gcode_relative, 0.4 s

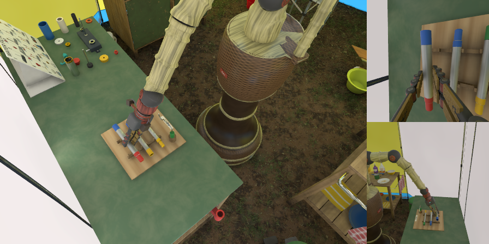R 781 133 88, 48 -1 -88, -85 -24 -47, 23. Base. Camera 798 630 1000, -26 -44 -86, -88 48 2

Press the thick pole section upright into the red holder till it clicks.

G91 G1 X-33.7 Y62.2 Z17.6 A-15.8 B0.0 C4.4 S0.4
